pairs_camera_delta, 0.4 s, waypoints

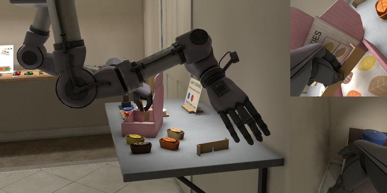R 260 72 834, 53 83 20, 6 20 -98, 96, tips 15 -12 123, 26 105 124, 5 106 125, -16 106 122, -40 102 103. L -8 53 1475, 6 82 57, -100 4 6, 0, tips 15 -41 125, 21 -55 125, 5 -54 126, -12 -42 58, -27 -39 53. Base. Camera 1247, -3 -98 -21

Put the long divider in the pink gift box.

L: position x=+1 y=+34 z=+6 grip=+1 thumb thumb_x=+1 thumb_y=-9 thumb_z=-3 index index_x=+0 index_y=+4 index_z=-1 middle middle_x=+0 middle_y=+3 middle_z=-2 ring ring_x=+0 ring_y=+1 ring_z=+1 little little_x=+0 little_y=+1 little_z=+1 | base forward=+0 left=+0 turn_left=+0.0
